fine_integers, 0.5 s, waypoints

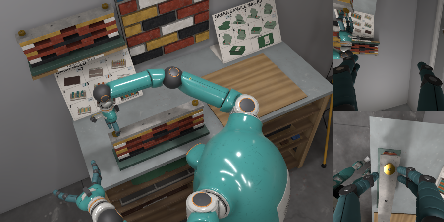R 551 -5 244, 0 0 -100, 83 -55 0, 41, tips 0 -30 145, 12 27 146, -12 28 147. L 433 348 461, 88 -41 -24, 42 91 0, 126, tips 0 75 145, 12 -74 147, -12 -74 147. Base. Camera -159 679 1421, 34 -55 -76, -90 -42 -10
55073,-474,24353,-27644,-14868,-61,4054,0,-3001,14517,1151,2683,14647,-1152,2843,14666,43331,34825,46102,3929,17845,-3082,12610,0,7514,14544,1151,-7408,14653,-1152,-7408,14653,0,0,0

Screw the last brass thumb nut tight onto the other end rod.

45647,-4619,28348,-27641,-14871,-74,5989,0,-3863,14498,1152,3822,14630,-1151,3813,14653,43313,34810,46101,3928,17847,-3079,12610,0,7515,14544,1152,-7408,14653,-1151,-7408,14653,3,9,1
